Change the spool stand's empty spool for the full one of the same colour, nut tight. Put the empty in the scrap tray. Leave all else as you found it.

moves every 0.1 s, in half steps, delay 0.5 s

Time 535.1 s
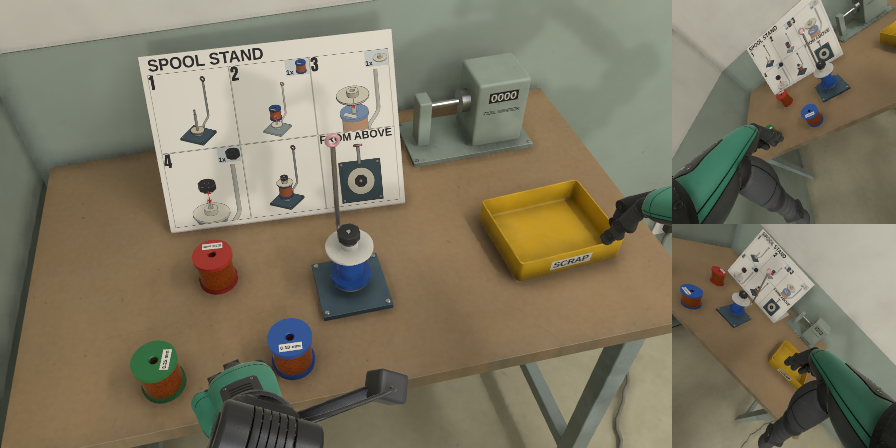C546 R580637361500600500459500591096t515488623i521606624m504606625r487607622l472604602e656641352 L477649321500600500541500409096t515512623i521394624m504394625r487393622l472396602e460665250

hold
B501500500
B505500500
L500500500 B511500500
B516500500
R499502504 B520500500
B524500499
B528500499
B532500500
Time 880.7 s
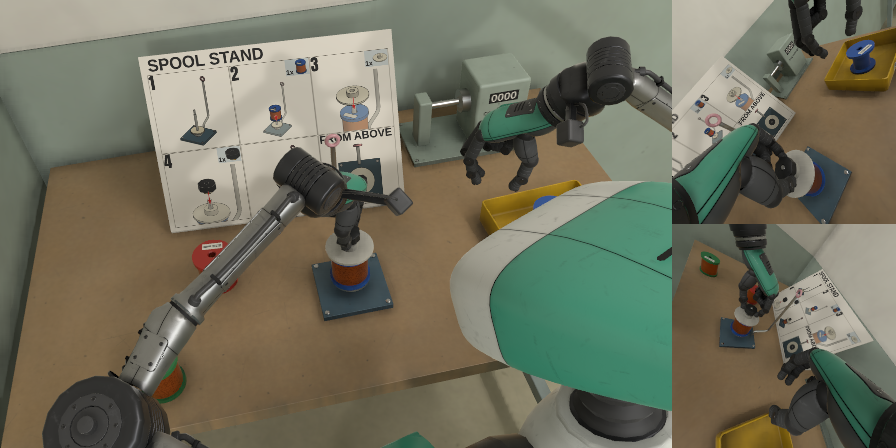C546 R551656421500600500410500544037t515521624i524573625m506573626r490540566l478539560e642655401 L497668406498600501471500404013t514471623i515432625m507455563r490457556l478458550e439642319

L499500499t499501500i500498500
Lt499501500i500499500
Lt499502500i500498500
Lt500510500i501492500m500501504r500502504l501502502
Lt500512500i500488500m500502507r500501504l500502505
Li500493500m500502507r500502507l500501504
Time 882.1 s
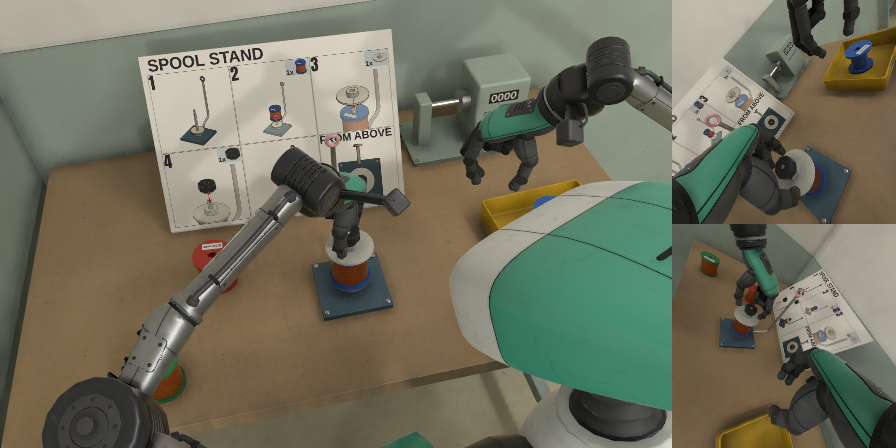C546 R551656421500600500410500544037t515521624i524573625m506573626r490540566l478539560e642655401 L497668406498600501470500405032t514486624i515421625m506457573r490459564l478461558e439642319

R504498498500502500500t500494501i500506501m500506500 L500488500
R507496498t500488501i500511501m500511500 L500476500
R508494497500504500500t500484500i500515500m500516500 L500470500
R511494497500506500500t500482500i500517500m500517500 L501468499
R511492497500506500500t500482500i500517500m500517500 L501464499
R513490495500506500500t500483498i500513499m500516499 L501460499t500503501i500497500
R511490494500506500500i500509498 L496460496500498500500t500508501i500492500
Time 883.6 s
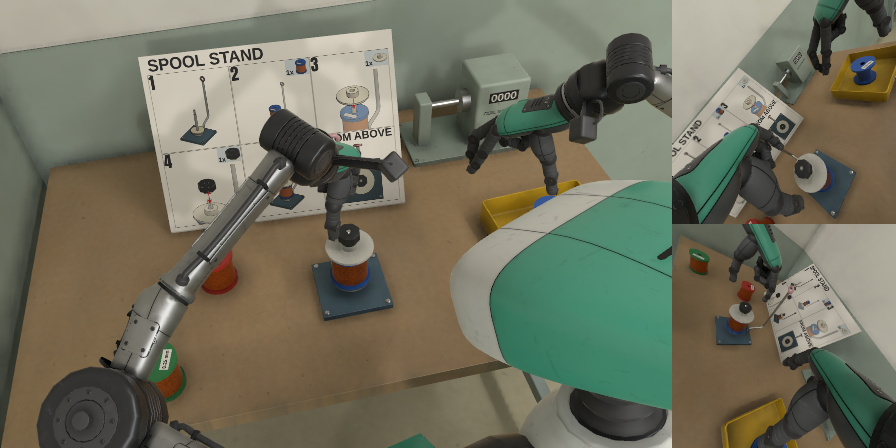C546 R556653419500600500414500552096t515488623i524603625m506606625r490540566l478539560e646653399 L494653404499600501472500404053t514499625i515406626m506456574r490459566l479461560e440636318

R514490494500510500500 L457490461499488499500
R514490494499508499500 L455490460500490500500
R515492493499508499500 L457490458499490501500
R515492493500508500500 L458492460499490501500
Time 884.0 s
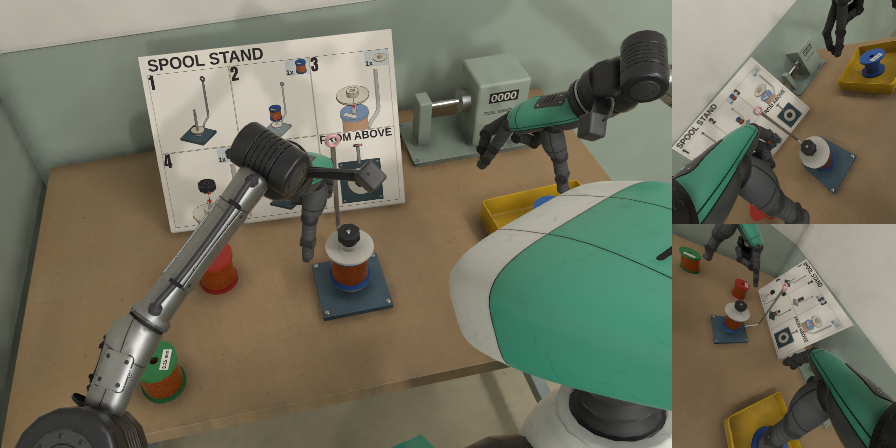C546 R559650418500600500418500557096t515488623i524604625m506607625r490540566l478539560e648652397 L486651397498600501480500402071t515512623i516395624m506456574r490459566l479461560e436637309

R515490493501508499500 L461492463500490500500
R514492494500508500500 L465492464500490500500
R513492495500506500500 L468492464500490500500
R514492497500506500500 L468492467499490501500
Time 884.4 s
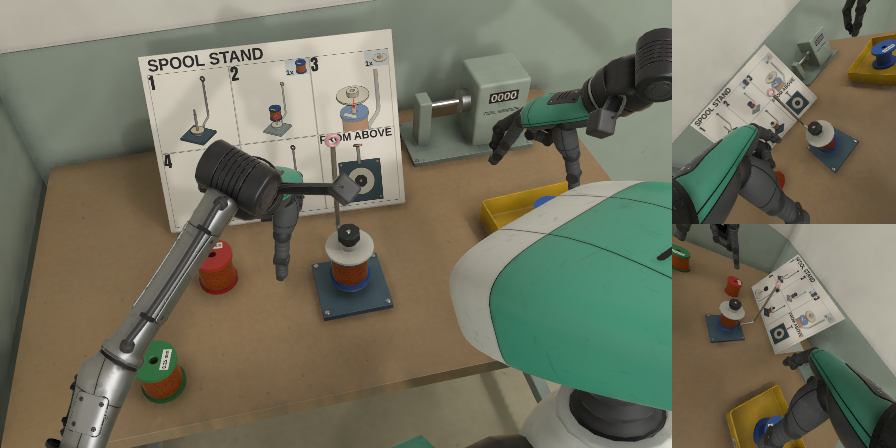C546 R563649417500600500422500562096t515488623i524604625m506607625r490540566l478539560e650651396 L477649388499600501489501401072t515512623i516394624m506456574r490459566l479461560e434639299

R513492495500506500500 L468492470497492500500
R511492497500506500500 L473494474499492499500
R511492497 L475496476500492500500
R508494497500504500500 L480496481
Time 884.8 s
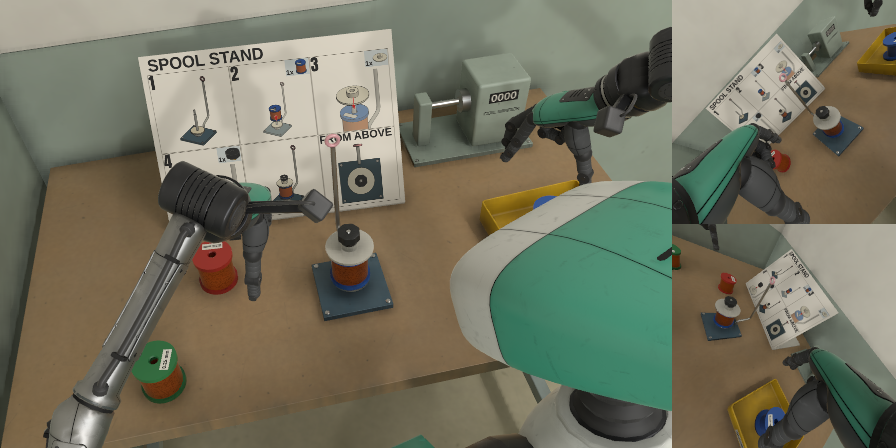C546 R566647415500600500426500567096t515488623i524604625m506607625r490540566l478539560e652649395 L468648380498600501497501400072t515512623i516394624m506456574r490459566l479461560e434640289

R506496497500504500500 L484496485500496500500
L491498492
hold
hold
